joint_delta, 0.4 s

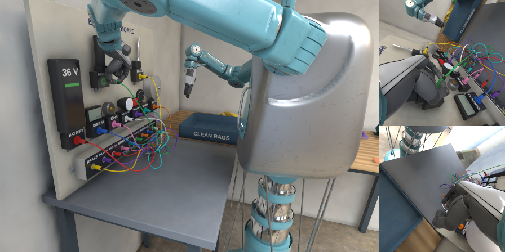R joints 50 53 -27 107 -96 103 118, 438 -313 240, 18 -29 -94, -13 94 -31, 12, tips 17 28 106, 17 66 108, 6 44 74. L joints 118 39 -111 90 123 -43 -58, 563 122 333, 38 0 -92, 0 100 0, 0, tips 18 -36 105, 19 -57 107, 7 -46 63. Torso joints 338. Base. Camera 119 744 429, 27 -92 -30, -96 -29 4

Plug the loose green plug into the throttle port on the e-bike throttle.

R500500500499500500500501t500500500i500500500m500500500 L485489513468522473480499t502489495i503512492m500500498 B500500500
